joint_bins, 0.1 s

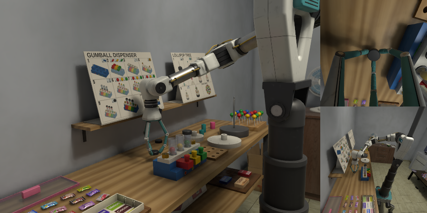R joints 71 12 -103 82 74 -72 -97, 555 45 844, -3 0 -100, -99 14 3, 36, tips 0 -24 198, 22 13 199, -21 12 199. Torso joints 502. Base. Camera -308 808 1235, 72 -68 -16, -69 -72 -4

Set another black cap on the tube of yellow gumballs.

132 132 130 139 134 122 126 31 128 128 128 128 127 128 128 128 128 128 128 128 128
